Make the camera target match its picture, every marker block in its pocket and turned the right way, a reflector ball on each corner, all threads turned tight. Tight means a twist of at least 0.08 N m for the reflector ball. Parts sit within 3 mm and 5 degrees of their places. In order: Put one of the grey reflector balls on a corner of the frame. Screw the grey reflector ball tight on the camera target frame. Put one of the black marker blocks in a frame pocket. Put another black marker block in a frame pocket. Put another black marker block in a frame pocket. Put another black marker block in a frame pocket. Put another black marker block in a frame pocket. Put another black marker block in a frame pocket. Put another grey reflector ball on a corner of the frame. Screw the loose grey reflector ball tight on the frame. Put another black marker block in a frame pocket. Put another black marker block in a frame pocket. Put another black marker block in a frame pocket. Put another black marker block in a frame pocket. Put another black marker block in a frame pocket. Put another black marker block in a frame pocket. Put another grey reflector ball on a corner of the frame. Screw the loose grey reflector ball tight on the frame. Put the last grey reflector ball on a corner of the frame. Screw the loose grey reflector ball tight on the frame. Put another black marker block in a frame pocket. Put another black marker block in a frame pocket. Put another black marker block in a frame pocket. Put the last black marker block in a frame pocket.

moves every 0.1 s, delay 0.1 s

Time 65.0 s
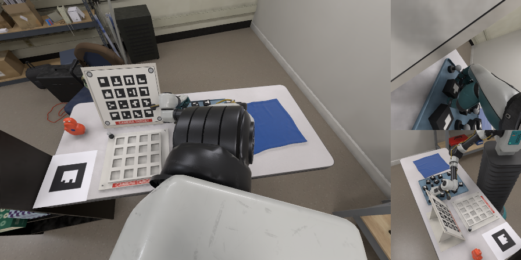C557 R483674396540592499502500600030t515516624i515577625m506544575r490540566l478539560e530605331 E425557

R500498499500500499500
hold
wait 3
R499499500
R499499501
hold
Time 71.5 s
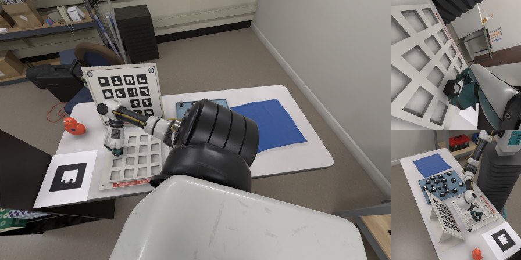C557 R404671331460591494513499401021t515522624i515572625m506545563r490542556l478542551e484617319 E425557

R501502499
hold
R500499499
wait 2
R500500499t500511498i501488498
Rt500502500i500498500
Rt500498500i500502500
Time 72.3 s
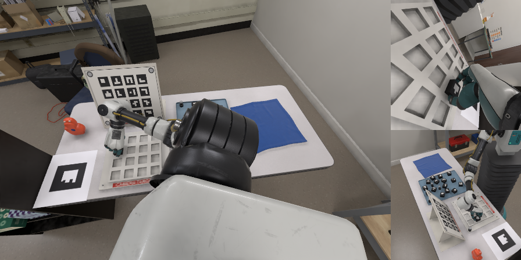C557 R404672331460591494513500401021t514522624i515572625m506545563r490542556l478542551e484618318 E425557

R500497499t501496500i501504500
R500489499t501492500i501508500m500500502r500499501l500499501
R500478500500501500500t501491500i501509500m500499505r500497503
R498465505502504500500t500493500i500506500m500498507r500499506l500499504
R495455512503507499500t500497500m500499508r500499505l501499504
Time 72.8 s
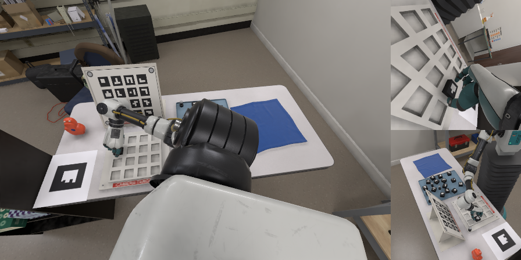C557 R404667331460591495512500401034t515513624i516581625m506544566r490540558l478541552e486617320 E425557

R491449523505513498500l501499506
R488446532506518497500m500500504r500500502
R489444539507524496500m500500502r500500502l500499504
R492442544508528495500r500500502l500500502
R499441546507531495500r500500502
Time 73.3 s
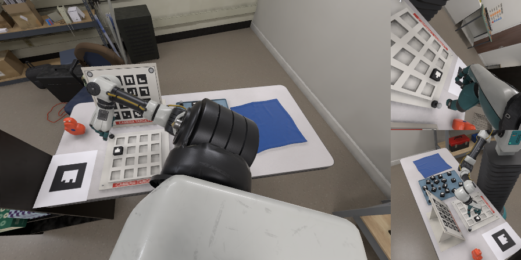C557 R399642347466593515483510402036t515512624i515582625m506543574r490540563l478539559e485608331 E425557

R505443546506533495500r500500502
R512446545505536495500
R517449545504538495500
R522452544503540496500
R526455544502542497500
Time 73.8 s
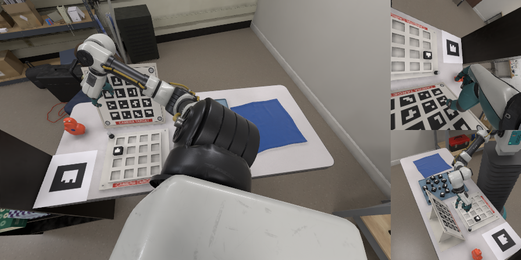C557 R405615371491593537432521430036t515512624i515582625m506543574r490540566l478539559e489595343 E425557

R530460542501543497500
R533464541500544498500
R535469539499546499500
R537473539499548500500
R539479537499548501500
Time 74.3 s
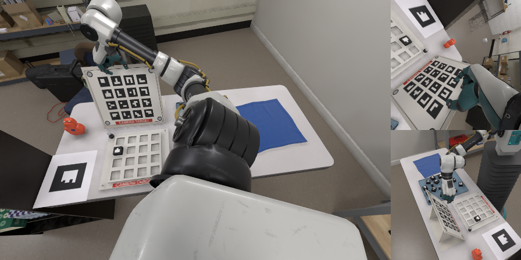C557 R419599391519593533404524488036t515512624i515582625m506543574r490540566l478539559e496585350 E425557

R540483535500549501500
R540488533500549502500
R541493531500550503500
R541500530500550504500
R541506528501550504500
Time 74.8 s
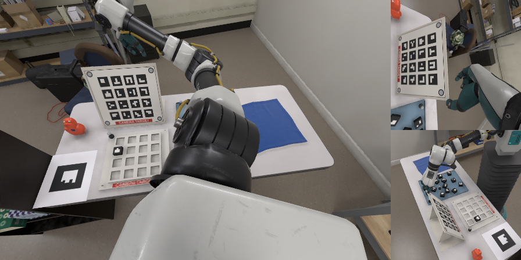C557 R440592408534594507427522565036t515512624i515582625m506543574r490540566l478539559e506574355 E425557

R542514526502549504500
R543521524503549503500
R544529521503548503500
R544536517504546502500
R545542512504544501500
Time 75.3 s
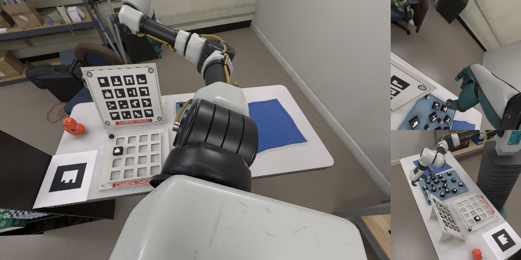C557 R460601420522596483500517599036t515512624i515582625m506543574r490540566l478539559e514568356 E425557

R547548508504543500500
R548551502504540499500
R549554497503537498500
R551555491503534497500
R553556486503532497500
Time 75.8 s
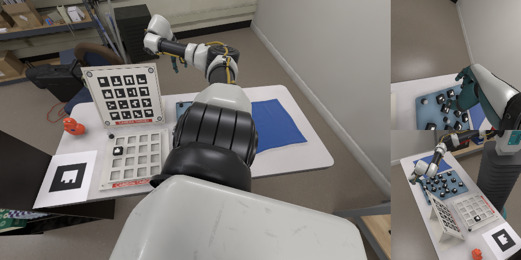C557 R485628424507597478569511571036t515512624i515582625m506543574r490540566l478539559e519574354 E425557

R553553482503530496500
R553550478502529495500
R549546476502525495500
R543540477502521495500
R532534482501515497500
